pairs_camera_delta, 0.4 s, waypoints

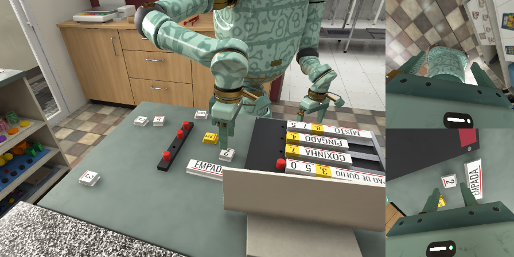R 91 26 618, 5 81 58, -40 55 -73, 50. L 486 -22 973, 6 81 59, -91 29 -31, 110. Base. Camera 1312, -6 -81 -58

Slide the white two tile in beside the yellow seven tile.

R: position x=+5 y=+33 z=+23 rotation rx=+0.3 ry=+0.9 rz=+0.2 | base forward=+0 left=+0 turn_left=+0.0
